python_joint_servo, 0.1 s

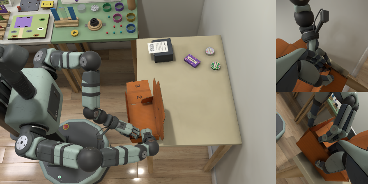R joints 113 19 26 73 -8 -52 -99, 544 -116 833, 1 1 -100, -19 98 1, 4, tips 12 34 103, 14 50 105, 4 50 104, -11 49 102. L joints 120 -14 59 106 60 38 16, 479 -113 877, 33 -11 -94, -90 26 -35, 35, tips 13 -15 104, 18 -62 105, 3 -63 105, -10 -63 102. Torso joints 657. Base. Camera 576 -541 2155, -5 47 -88, 100 -1 -5
right.servo_j([1.968, 0.326, 0.456, 1.280, -0.140, -0.900, -1.730])
right.gripper.move(0.004)
right.move_thumb(0.012, 0.034, 0.103)
right.move_index(0.014, 0.050, 0.105)
right.move_middle(0.004, 0.050, 0.104)
right.move_ring(-0.011, 0.049, 0.102)
left.servo_j([2.086, -0.253, 1.034, 1.851, 1.046, 0.666, 0.286])
left.gripper.move(0.035)
left.move_thumb(0.013, -0.015, 0.104)
left.move_index(0.018, -0.062, 0.105)
left.move_middle(0.003, -0.063, 0.105)
left.move_ring(-0.010, -0.063, 0.102)
torso.move(0.657)
base.move(0.000, 0.000, 0.000)

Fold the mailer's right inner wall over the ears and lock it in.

right.servo_j([1.967, 0.326, 0.456, 1.280, -0.139, -0.899, -1.729])
right.gripper.move(0.000)
right.move_thumb(0.017, 0.063, 0.086)
right.move_index(0.017, 0.030, 0.096)
right.move_middle(0.004, 0.045, 0.103)
right.move_ring(-0.010, 0.044, 0.100)
left.gripper.move(0.034)
left.move_thumb(0.012, -0.016, 0.104)
left.move_middle(0.003, -0.062, 0.105)
